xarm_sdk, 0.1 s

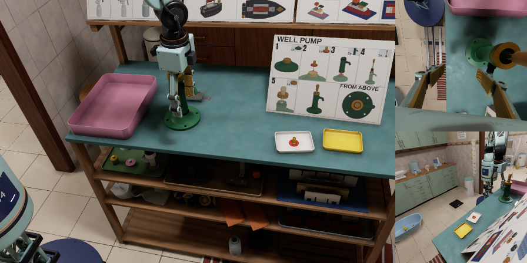R 607 464 171, -2 1 -100, 10 99 1, 109. Base. Camera 981 -469 935, -25 69 -67, 96 25 -11
arm.set_servo_cartesian([606.9, 463.7, 170.7, 179.6, -1.4, 174.2])
arm.set_gripper_position(526)
base.move(0.0, 0.0, 0.0)

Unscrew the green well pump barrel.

arm.set_servo_cartesian([614.2, 500.3, 170.7, 179.4, -0.1, 174.0])
arm.set_gripper_position(530)
base.move(-0.2, 0.0, 0.0)
